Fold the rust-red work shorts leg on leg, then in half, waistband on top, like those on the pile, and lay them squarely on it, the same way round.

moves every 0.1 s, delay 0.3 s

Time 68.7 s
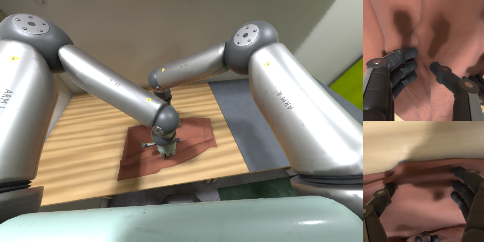C552 R479637352501600499599499511093t500444645i523554647m500554647r477554647e536527319 L483635318496595530489469595019t500520645i523483646m500483646r477483646e431523316 E497552

L501500491
L501500491
Rt500502500 L501501491
Ri500498500 L502501490i500498500
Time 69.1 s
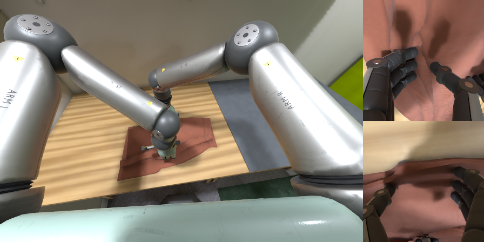C552 R479637352501600500599499511093t500444645i523554647m500554647r477554647e536527319 L483635314496595530489469595019t500520645i523483646m500483646r477482646e433523316 E497552

L502501490
L501500490
L501500490i500500501
R500503499 L501501490
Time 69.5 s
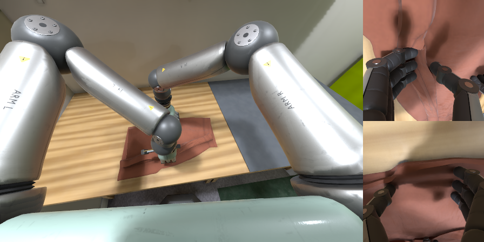C552 R479637352501600500599499511092t500444645i523554647m500554647r477554647e536527319 L484635310496595530489469595019t500520645i523482646m500482647r477482646e436524317 E497552

L501501490
L502500490
L502500490r500499501
L501501490
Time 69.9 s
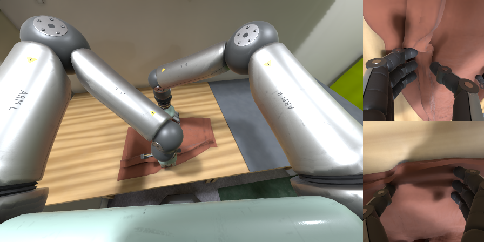C552 R479637352501600500599499510092t500444645i523554647m500554647r477554647e536527319 L484636306496595530490469595019t500520645i523483647m500483646r477483646e439524317 E497552

L501501490
R500504500 L501500491i500498501m500498501
L501500492
L501500492i500497500m500499500
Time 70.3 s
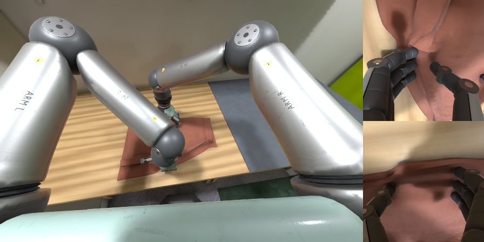C552 R479637352501600500599499511092t500444645i523554647m500554647r477554647e536527319 L485636302496595530489469595019t500520645i523483647m500483646r477482647e442524317 E497552

L501500492i500498500
L501501493i500500499
L501501495
Rt500501500 L500500498i500501500
